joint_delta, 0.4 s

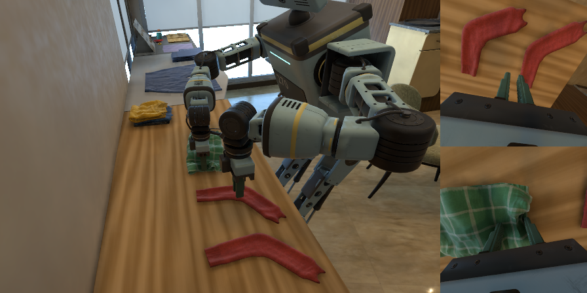R joints 103 -1 -103 75 83 -76 85, 467 63 818, 0 -2 -100, 11 99 -2, 44. L joints 112 74 -91 116 -92 88 -139, 424 386 952, 0 1 -100, 0 100 1, 16. Torso joints 438. Base. Camera 579 905 1445, -18 -82 -55, -97 23 -4

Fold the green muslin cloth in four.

R493497497491496504496500 L500499500499500500499500 B500500500
